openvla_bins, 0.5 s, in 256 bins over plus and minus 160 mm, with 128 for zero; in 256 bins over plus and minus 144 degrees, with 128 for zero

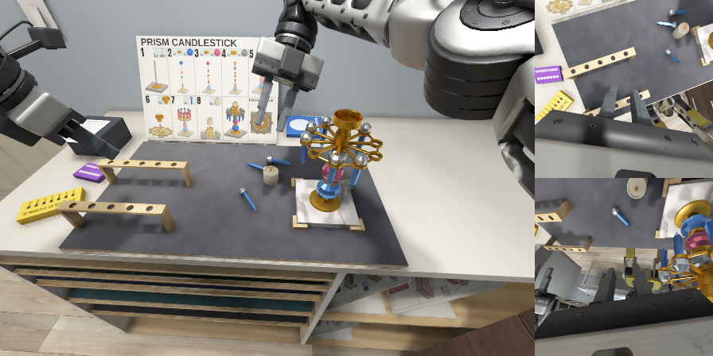R 6 -102 400, -29 94 19, 95 25 20, 30. L -275 -50 370, 24 41 88, 82 40 -41, 24. Base. Head 3 44. Camera 411, 0 -72 -69

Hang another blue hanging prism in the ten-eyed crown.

83 191 193 149 118 107 69 128 128 128 128 128 128 55 128 128 128 128 128
